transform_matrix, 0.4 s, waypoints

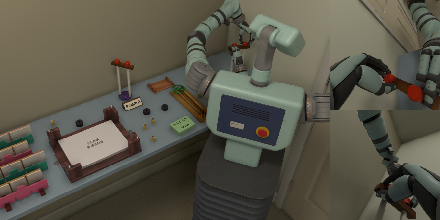R 563 212 197, 82 57 0, 0 0 100, 1, tips 13 29 104, 13 48 106, 6 38 52. L 603 151 223, 0 1 -100, -1 100 1, 20, tips 14 -22 105, 21 -55 105, 5 -55 105. Base. Camera -1104 -79 1221, 70 28 -66, 37 -93 0
right matrix: -0.571 0.004 0.821 0.563 0.821 0.000 0.571 0.212 0.002 1.000 -0.004 0.197; gripper: 0.001; thumb: 0.013 0.029 0.104; index: 0.013 0.048 0.106; middle: 0.006 0.038 0.052
left matrix: -1.000 -0.013 -0.004 0.603 -0.013 1.000 0.011 0.151 0.004 0.011 -1.000 0.223; gripper: 0.020; thumb: 0.014 -0.022 0.105; index: 0.021 -0.055 0.105; middle: 0.005 -0.055 0.105
base: 0.000 0.000 0.000

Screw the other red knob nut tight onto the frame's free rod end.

right matrix: -0.570 0.006 0.821 0.562 0.821 0.001 0.570 0.213 0.002 1.000 -0.006 0.197; gripper: 0.000; thumb: 0.018 0.059 0.088; index: 0.021 0.015 0.086
left matrix: -0.705 -0.710 -0.005 0.602 -0.710 0.705 0.003 0.152 0.001 0.006 -1.000 0.222; gripper: 0.031; thumb: 0.013 -0.017 0.104; index: 0.021 -0.061 0.105; middle: 0.005 -0.061 0.105
